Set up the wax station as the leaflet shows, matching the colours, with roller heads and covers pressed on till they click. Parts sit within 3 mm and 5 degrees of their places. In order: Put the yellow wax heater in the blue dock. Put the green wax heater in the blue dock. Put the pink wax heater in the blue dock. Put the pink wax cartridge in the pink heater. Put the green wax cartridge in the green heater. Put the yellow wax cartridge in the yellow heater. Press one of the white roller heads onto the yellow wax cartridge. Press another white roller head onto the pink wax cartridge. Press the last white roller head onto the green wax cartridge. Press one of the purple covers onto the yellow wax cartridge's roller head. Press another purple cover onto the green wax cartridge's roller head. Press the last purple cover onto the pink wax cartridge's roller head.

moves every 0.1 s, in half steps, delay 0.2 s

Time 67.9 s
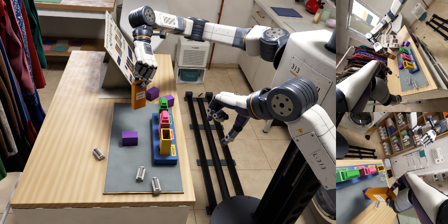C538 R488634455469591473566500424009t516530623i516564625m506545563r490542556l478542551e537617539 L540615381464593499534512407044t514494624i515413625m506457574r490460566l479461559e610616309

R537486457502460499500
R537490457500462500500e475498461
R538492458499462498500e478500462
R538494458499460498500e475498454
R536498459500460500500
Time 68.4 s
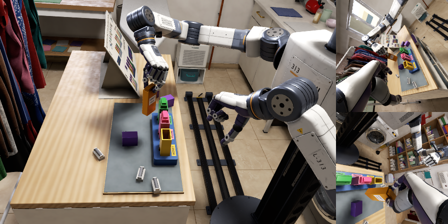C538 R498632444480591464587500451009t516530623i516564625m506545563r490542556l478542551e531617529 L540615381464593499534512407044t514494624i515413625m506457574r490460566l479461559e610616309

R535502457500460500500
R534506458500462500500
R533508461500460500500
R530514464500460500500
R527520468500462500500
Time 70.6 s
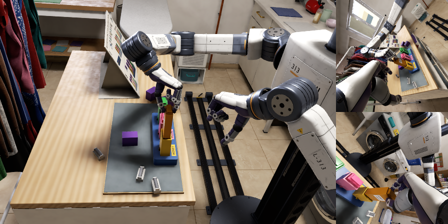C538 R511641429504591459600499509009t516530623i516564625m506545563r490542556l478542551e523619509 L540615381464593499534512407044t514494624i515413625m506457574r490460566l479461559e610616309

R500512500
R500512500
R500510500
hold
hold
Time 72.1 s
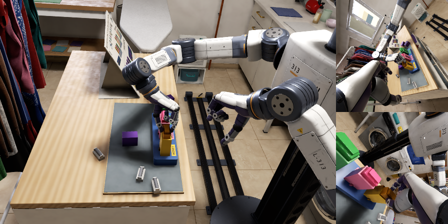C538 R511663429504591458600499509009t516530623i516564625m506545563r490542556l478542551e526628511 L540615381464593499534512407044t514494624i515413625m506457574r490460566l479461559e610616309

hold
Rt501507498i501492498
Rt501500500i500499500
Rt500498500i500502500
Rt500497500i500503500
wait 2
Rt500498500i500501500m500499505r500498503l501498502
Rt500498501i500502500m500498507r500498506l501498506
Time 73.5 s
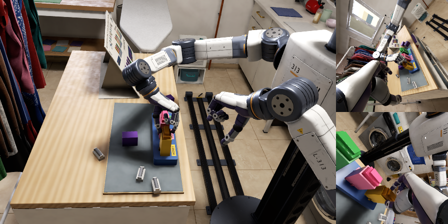C538 R511661430504591458600499509017t515524624i515570625m506543573r490540563l479539557e526628511 L540615381464593499534512407044t514494624i515413625m506457574r490460566l479461559e610616309

R499448512r500500502l500500502
R499446507r500500502
R499448503m500500501
R500450500
R499462498
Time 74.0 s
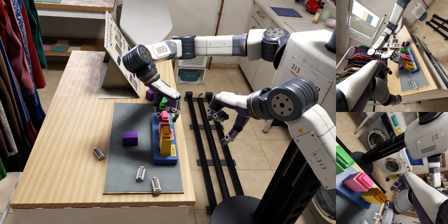C538 R511648432504591458600500509018t515524624i515570625m507544574r490541566l478539560e525623512 L540615381464593499534512407044t514494624i515413625m506457574r490460566l479461559e610616309

R499480498
hold
hold
hold
B500500496
B500500483
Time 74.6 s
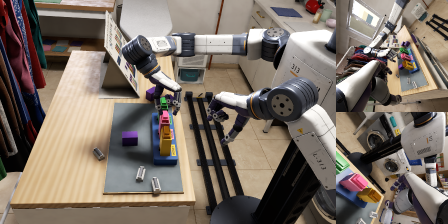C538 R511644432504591458600500509018t515524624i515570625m507543574r490541566l478539560e524621511 L540615382464593499534512407044t514494624i515413625m506457574r490460566l479461559e610616309

B500500465
B500501449
B500501440
B500501437
B500501440
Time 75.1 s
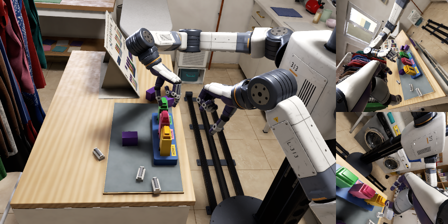C538 R511645450498591458600500495018t515524624i515570625m507543574r490541566l478539560e535621527 L532615396465593504521512403044t514494624i515413625m506457574r490460566l479461559e592616314

B500501449
B500500464
B500500482
hold
R501500497
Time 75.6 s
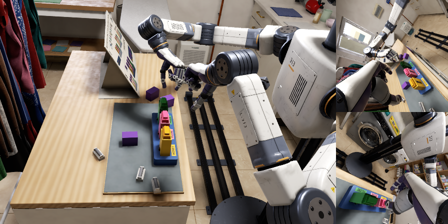C538 R514645471491591459598500478018t515524624i515570625m507543574r490541566l478539560e550621543 L526615415466593510505512401044t514494624i515413625m506457574r490460566l479461559e571616324

hold
hold
hold
hold
hold
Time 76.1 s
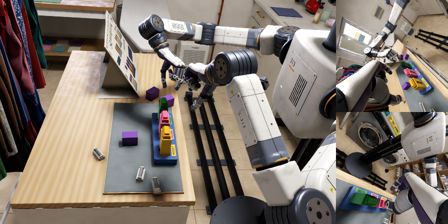C538 R514645471491591459598500479018t515524624i515570625m507543574r490541566l478539560e550621543 L526615414466593510505512401044t514494624i515413625m506457574r490460566l479461559e572616324

hold
L481516491498502501500t501499500i501502500
L458534486496504502500t501494500i501506500m500500499r500500499l500500499
L439556482497506503500t500498500i500502500m500499500r500499500l501500500
L431568479495508504500t500501500i499498500m500500501r500500501
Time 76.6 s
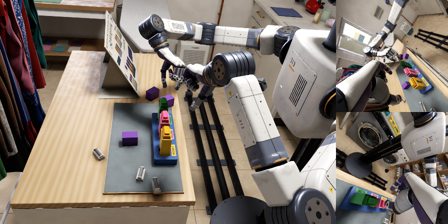C538 R514644471491591459598500479018t515524624i515570625m507543574r490541566l478539560e550621543 L523618413465593509503511401041t515493624i515416625m506457574r490460566l479461559e572618324

L432578476494508505500t500502500m500500501l500500501
L436582476494508505500i500498500
L443588480494508505500
L448594482494508505500
L453598484494508505500
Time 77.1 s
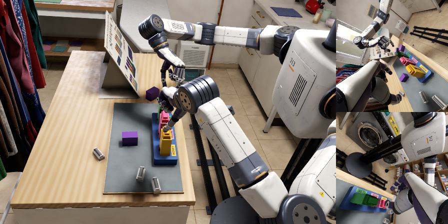C538 R514644471491591459598500479018t515524624i515570625m507543574r490541566l478539560e550621543 L505639407462592507495506400042t515493624i515414625m506457575r490460566l479461560e572626327

L458600486495506504500
L466602489495506502500e507532510
L473602490495506502500
L480604494
L485600496497502503500
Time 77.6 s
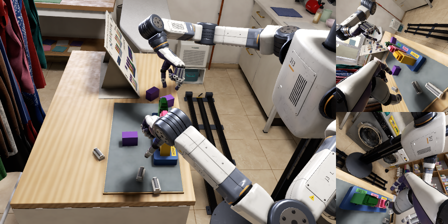C538 R514644471491591459598500479018t515524624i515570625m507543574r490541566l478539560e550621543 L497662404461592506490502401042t515493624i515414625m506457575r490460566l479461560e573635330

L492586497
L497568497499502503500
L500540500498502501500
L500518500
hold
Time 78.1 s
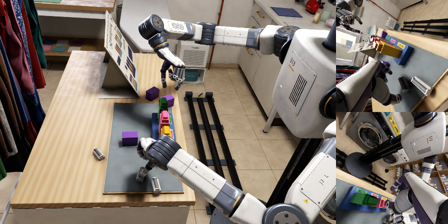C538 R514645471491591459598500479018t515524624i515570625m507543574r490541566l478539560e550621543 L495681403459591505488500401042t515493624i515414625m506457575r490460566l479461560e575643333

hold
hold
L496518500t500497500i500503500
L489536501500498500500t501489500i501510500m500500497r500500498l500500498
L487544501t500496500i500505500m500500499r500500499l501500500
L490536502
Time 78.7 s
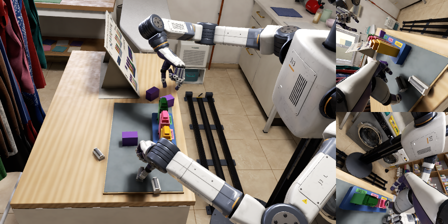C538 R514645471491591459598500479018t515524624i515570625m507543574r490541566l478539560e550621543 L493686403459591504489500401033t515487625i516420626m506456573r490460565l478461559e575644334

L496522500t499501500m500500502r500500501l500500501
Lm500500501
Lt500499500
Lt500496500i500505500
Lt500495500
Lt500495500i500505500
